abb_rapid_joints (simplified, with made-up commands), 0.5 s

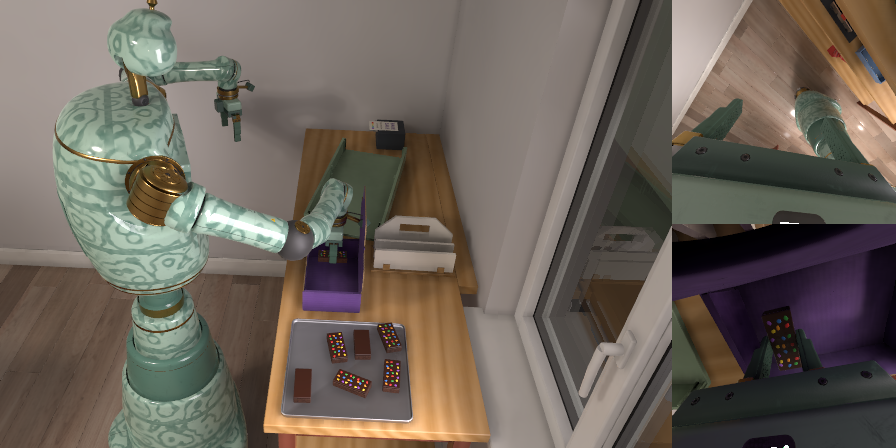R joints 65 13 -81 70 94 -100 107, 495 -61 57, -1 0 -100, -34 -94 0, 33. L joints -35 77 39 121 121 -118 72, 303 469 219, 0 0 -100, 17 -98 0, 110. Torso joints 437. Base. Camera 46 -1289 1129, 28 76 -59, 95 -32 4
T_ROB_R: MoveAbsJ [64.9,12.8,-80.6,69.6,94.4,-99.9,106.8], v10, fine, tool0;
T_ROB_R: g_MoveTo 33.0;
T_ROB_L: MoveAbsJ [-34.5,77.0,39.2,120.7,121.4,-118.1,72.0], v10, fine, tool0;
T_ROB_L: g_MoveTo 110.0;
Set_torso [436.5];
Set_base [0.0,0.0,0.0];

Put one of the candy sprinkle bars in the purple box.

T_ROB_R: MoveAbsJ [61.5,10.7,-80.9,63.8,89.3,-94.4,101.8], v80, fine, tool0;
T_ROB_R: g_MoveTo 31.4;
